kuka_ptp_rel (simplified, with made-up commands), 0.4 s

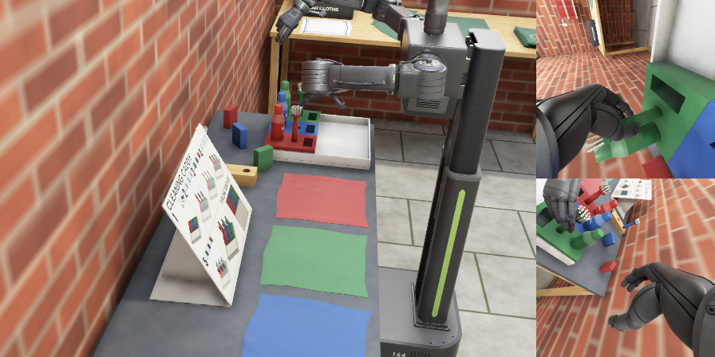R joints 91 76 -79 95 109 -61 -63, 545 -365 272, 40 -13 -91, 32 95 0, 50, tips 12 8 104, 20 71 106, 6 71 105, -8 34 55, -18 32 50. L joints 86 0 -112 107 14 -59 30, 442 -181 111, 78 1 -62, 2 100 4, 14, tips 15 -25 106, 19 -52 106, 3 -52 105, -10 -72 102, -23 -74 91. Torso joints 762. Base. Camera 292 1920 996, 11 -86 -50, -99 -15 4

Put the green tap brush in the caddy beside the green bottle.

R: PTP_REL {A1 -0.01, A2 -0.04, A3 -0.01, A4 -0.07, A5 0.01, A6 -0.01, A7 -0.03}
R: GRIP(50.4)
L: PTP_REL {A1 -0.07, A2 -0.13, A3 0.02, A4 -0.13, A5 0.01, A6 -0.01, A7 -0.03}
L: GRIP(18.3)
L: SET_thumb({thumb_x -0.5, thumb_y 13.9, thumb_z 2.8})
L: SET_index({index_x 1.2, index_y -7.9, index_z 1.1})
L: SET_middle({middle_x -1.1, middle_y -7.0, middle_z 1.2})
L: SET_ring({ring_x 0.0, ring_y -2.2, ring_z 0.0})
L: SET_little({little_x 0.1, little_y -1.7, little_z -0.5})
